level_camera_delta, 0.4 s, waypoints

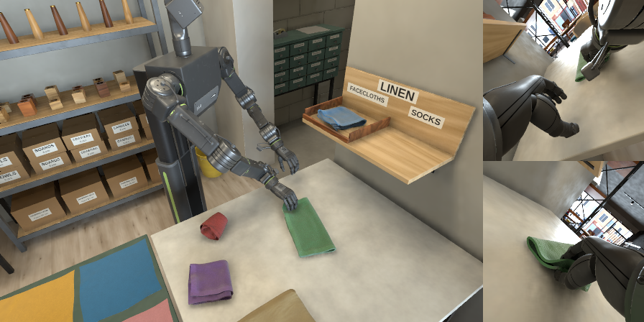R 149 894 892, 32 91 -25, 65 -41 -65, 6, tips 14 33 102, 18 52 105, 3 52 105, -11 49 102, -23 50 92. L 153 841 1067, 17 96 -21, -61 27 75, 47, tips 13 -9 105, 18 -69 105, 3 -69 105, -11 -70 102, -24 -71 92. Base. Camera 907, -4 58 81, 100 8 0

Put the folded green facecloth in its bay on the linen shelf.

R499495498500499499494t500505498i499495499m500499500r500498500l500500500 L498501494499503499501t500500500i500500500m500500500r500500500l500500500 B500500500
